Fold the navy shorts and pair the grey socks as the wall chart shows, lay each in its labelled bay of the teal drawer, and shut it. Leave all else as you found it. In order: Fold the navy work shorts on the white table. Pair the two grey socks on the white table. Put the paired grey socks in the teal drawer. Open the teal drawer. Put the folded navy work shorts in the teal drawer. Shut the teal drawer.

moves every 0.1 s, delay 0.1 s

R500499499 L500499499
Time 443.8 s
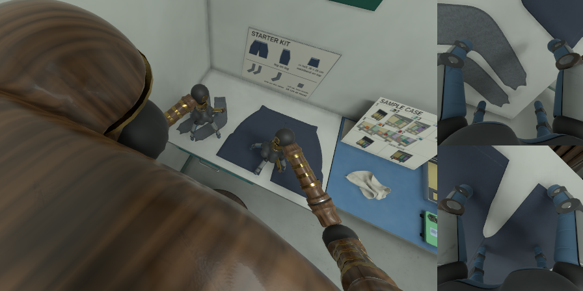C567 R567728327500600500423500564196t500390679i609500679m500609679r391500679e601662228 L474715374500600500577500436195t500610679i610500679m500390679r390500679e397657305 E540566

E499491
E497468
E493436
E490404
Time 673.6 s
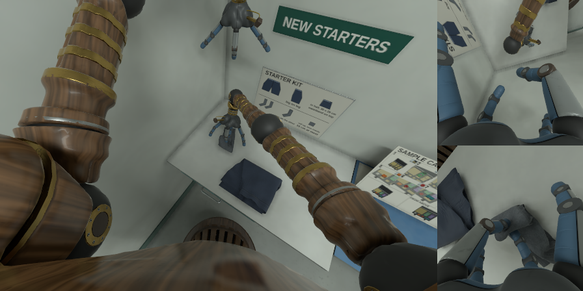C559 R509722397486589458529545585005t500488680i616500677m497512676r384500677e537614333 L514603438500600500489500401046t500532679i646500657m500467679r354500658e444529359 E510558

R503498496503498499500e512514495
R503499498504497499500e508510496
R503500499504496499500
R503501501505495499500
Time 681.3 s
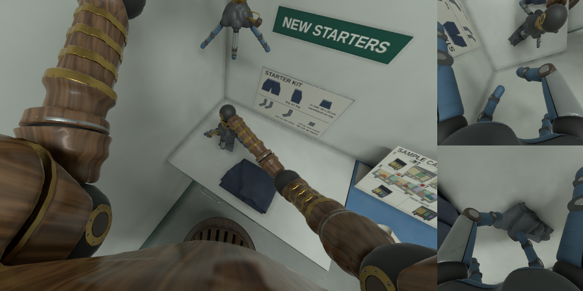C559 R508720391502600505535495594052t500464679i645500658m500535679r357500660e564657300 L514603439500600500490500401046t500532679i646500657m500467679r354500658e444529360 E510558

R499506496t500512495i496500504m500483493r501500500
R499507495501500500500t500503500i501500499m500497500r497500497
R499510495t500506497i498500502m500491496r497500498
R499512496501500500500t500496503i502500498m500506504r494500494
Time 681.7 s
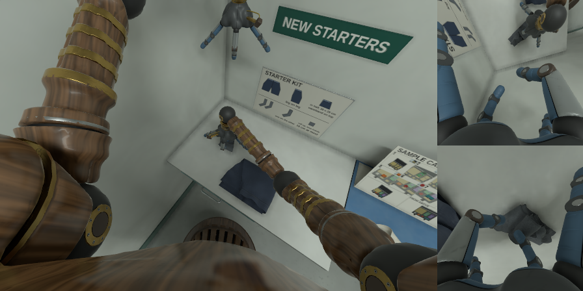C559 R508722389502600505535494594033t500473676i644500659m500525675r360500663e564658298 L514603439500600500490500401046t500532679i646500657m500467679r354500658e444529359 E510558

R500512497502500500500t500502499i499500501m500496499r497500497
R500512498t500497502i501500499m500506503r497500497
R501511499t500498501i503500497
R501509499501500500500i503500497
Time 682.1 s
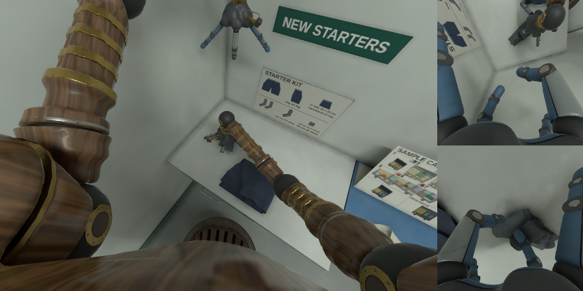C559 R507728389502600507535493594034t500472677i643500660m500526677r356500659e563660296 L514603439500600500490500401046t500532679i646500657m500467679r354500658e444529360 E510558

R500507499
R500505498i503500497
hold
hold
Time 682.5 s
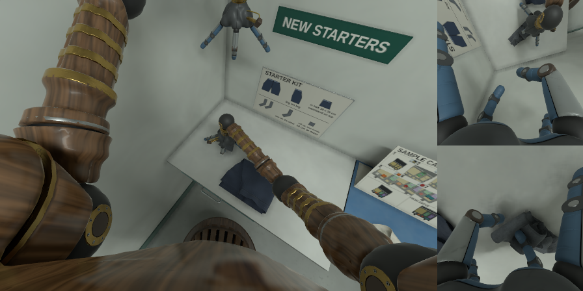C559 R507731389503600508535492593041t500470679i643500660m500530678r355500658e563661295 L514603439500600500490500401046t500532679i646500657m500467679r354500658e444529360 E510558

hold
Rm500502501
hold
R501500499
R501501499
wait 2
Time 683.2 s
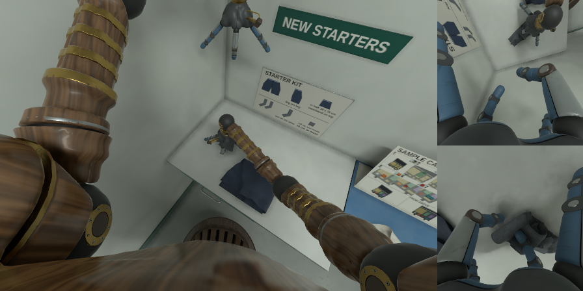C559 R507732389503600508535492593041t500470679i643500660m500530678r355500658e563661295 L514603439500600500490500401046t500532679i646500657m500467679r354500658e444530360 E510558

Rm500503502
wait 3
R500501500
hold
hold
Rm500504501
hold
Rm500505502
hold
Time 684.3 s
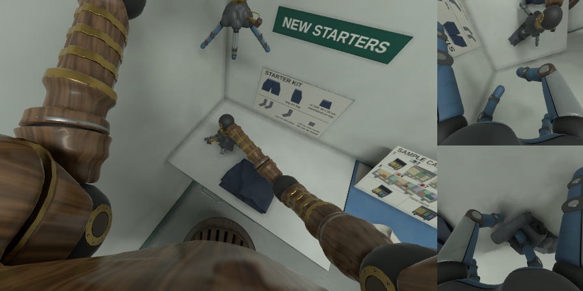C559 R507732389503600508535491593041t500470679i643500660m500530679r355500658e563661295 L514603439500600500490500401046t500532679i646500657m500467679r354500658e444530360 E510558

Rm500505502
Rm500505502
Rm501506502
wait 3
Rm500505502
Rt500501500i503500497m500502502
Rt500504500m500496500
R501500501t500504500m500496500
R502500501499500500500t500504500i503500497m500495500
R501501501t500504500m500496500
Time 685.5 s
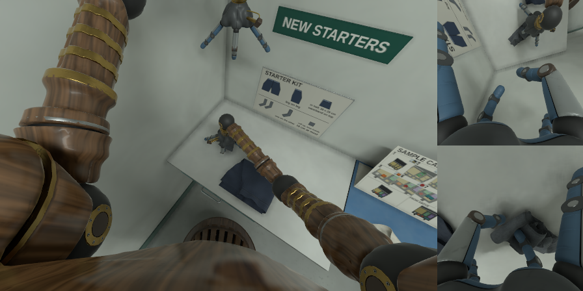C559 R508732390503600508535491593034t500473679i643500661m500527678r355500658e563661295 L514603439500600500490500401046t500532679i646500657m500467679r354500658e444530360 E510558

R501501501t500504500m500496500
R501500501499500500500t500504500m500496500
R501500501t500504500m500497501
R501500501499500501500t500504500m500497501
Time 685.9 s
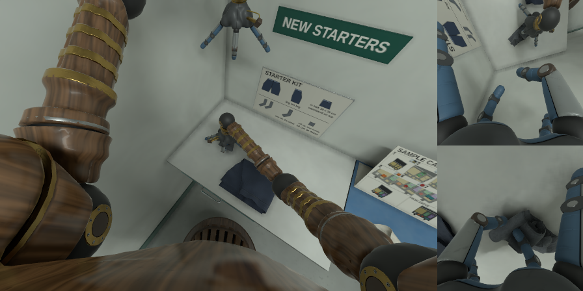C559 R508732391503600507535492593024t500478679i642500661m500521678r355500658e562660297 L514603439500600500490500401046t500532679i646500657m500467679r354500658e444530360 E510558

R501501501t500504500m500497501
R501501501499500500500t500505500m500496500
R501501501t500505500m500496501
R501501501499500500500t500505500m500496501
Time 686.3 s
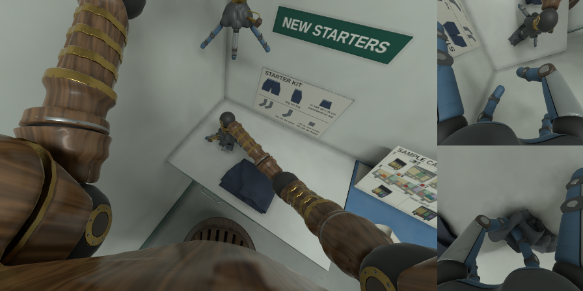C559 R508732392502600506535493594013t500484679i642500661m500516678r355500658e562659298 L514603439500600500490500401046t500532679i646500657m500467679r354500658e444530360 E510558

R501501500t500505500m500496501
R501501500499500501500t500506500m500496501
Rt500506499m500495500
R501502499499500500500t500507499m500500499
